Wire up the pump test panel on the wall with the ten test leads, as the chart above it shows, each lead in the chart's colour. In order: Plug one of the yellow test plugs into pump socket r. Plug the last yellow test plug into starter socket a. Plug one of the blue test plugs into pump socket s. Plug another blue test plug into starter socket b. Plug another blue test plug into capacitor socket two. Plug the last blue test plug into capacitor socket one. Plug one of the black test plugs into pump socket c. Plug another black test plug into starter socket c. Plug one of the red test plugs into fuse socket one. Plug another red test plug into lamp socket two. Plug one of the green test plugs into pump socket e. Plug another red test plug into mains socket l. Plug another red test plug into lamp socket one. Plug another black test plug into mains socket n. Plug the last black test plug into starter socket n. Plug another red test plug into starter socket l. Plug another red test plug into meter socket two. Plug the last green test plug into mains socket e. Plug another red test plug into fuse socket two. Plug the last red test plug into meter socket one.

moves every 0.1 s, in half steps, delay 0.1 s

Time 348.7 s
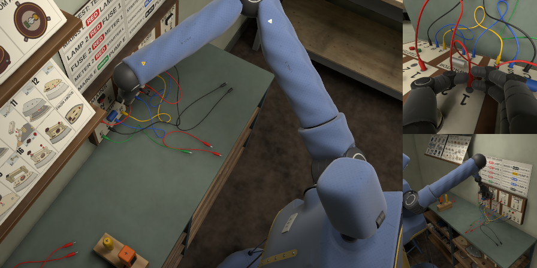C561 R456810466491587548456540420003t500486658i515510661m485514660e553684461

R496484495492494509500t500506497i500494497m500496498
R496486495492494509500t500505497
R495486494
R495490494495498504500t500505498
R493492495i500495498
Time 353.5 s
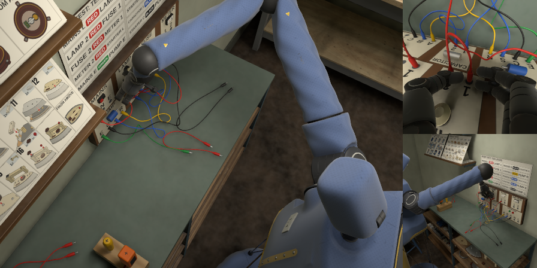C561 R454808466475588539456526414022t500477659i515522660m485521660e566695475

R505500496503502492500
hold
hold
hold
R502498496502500499500
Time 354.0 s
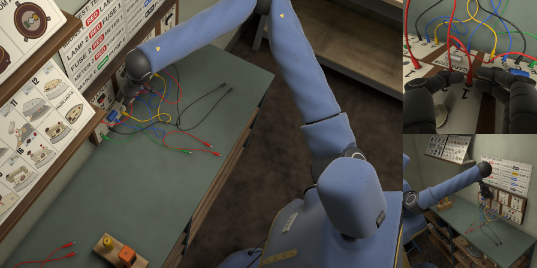C561 R455809465480589541456529415022t500477659i515522660m485521660e563695474

hold
Rt500504500i500496500m500496500
Rt500505500
Ri500495500m500495500
Rt500504500i500495500m500495500
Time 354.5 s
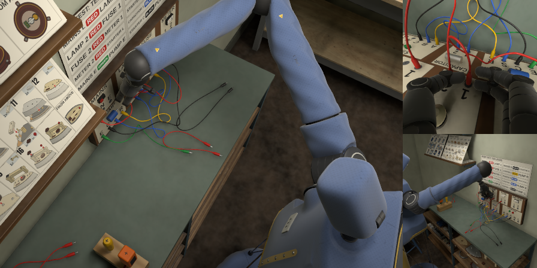C561 R455809465480589542456530415014t500481658i515518660m485518660e563695473

Rt500503500i500495500m500495500
R500496497t500503500i500495500m500495500
Rt500503500i500495500m500495500
Rt500504500i500495500m500495500
Rt500500499i500499500m500499500
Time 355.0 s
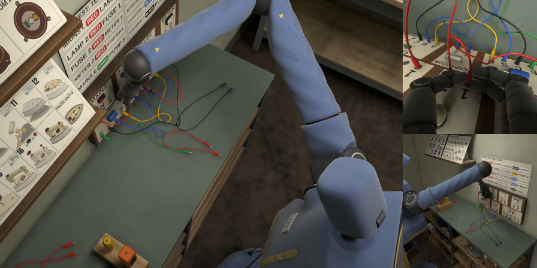C561 R455809465480589542456530415005t500484659i515512660m485512661e563694473

Rt500507496i500494497m500494497
Rt500515491i500488493m500488493
Rt500519487i500484490m500484490
Rt500519488i500485491
Rm500483490
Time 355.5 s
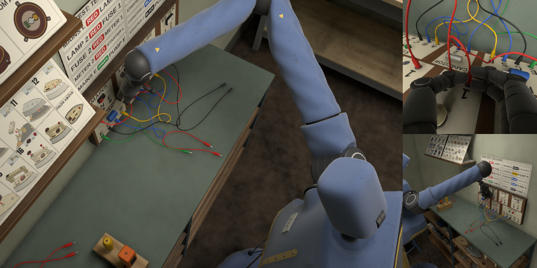C561 R455809465480589542456530415003t500485659i515510660m485512661e563694473

hold
hold
R495494497
R489492496
R486492496498500501500
R486492496498500504500
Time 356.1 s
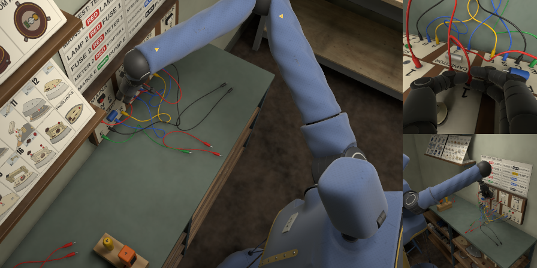C561 R454808465481589541456530415003t500485659i515509660m485512661e562694473

R485492498500498506500
R485492498498496507500
R485492498498496510500
R483492499498496510500
R483494499498496510500
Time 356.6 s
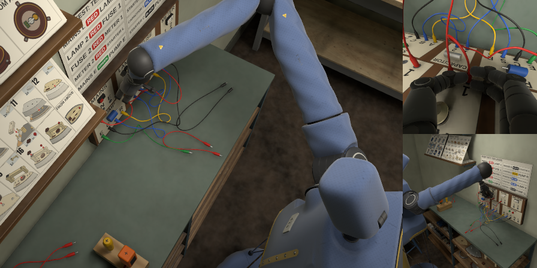C561 R453808466475588540455526415003t500485660i515509659m485511660e566696475

R485494498498496510500
R483494499498498510500
R482494500497498508500t500521486i500486492m500484491
hold
R484492500498498504500
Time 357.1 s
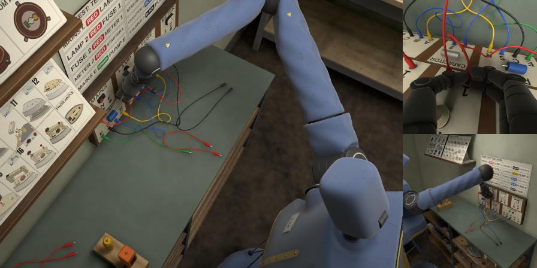C561 R453808466469587538455521414002t500484660i515508659m485510659e570698479

Re503500500
hold
hold
R486490499
R489486496
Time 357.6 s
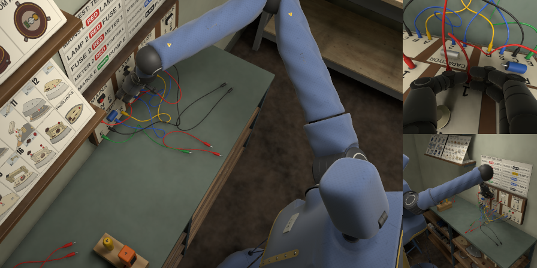C561 R453808466468587538454521413002t500484660i515508659m485510659e571698479

R489484496501498502500
R486484496503498503500
R485484498502498506500
R483486499
R483490502502498506500
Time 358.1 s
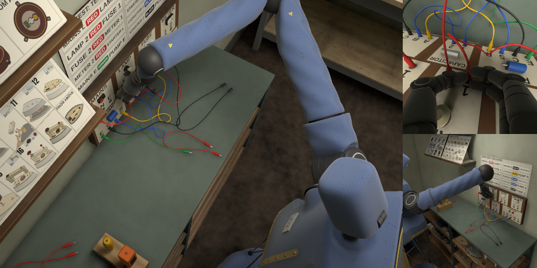C561 R453808466466586538455521413002t500484661i515508659m485510660e572698479

R483492502
R483494504501498504500
R483496504
hold
R483496504
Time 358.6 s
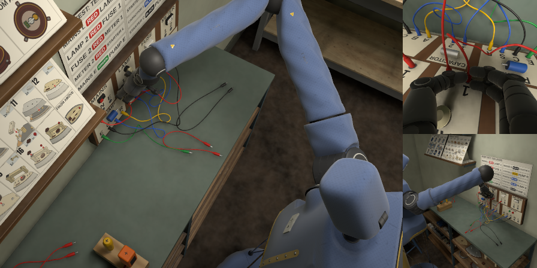C561 R453808466464585539455521413002t500484660i515508659m485510659e572699480

hold
hold
R494496500
R502496496
R503496495
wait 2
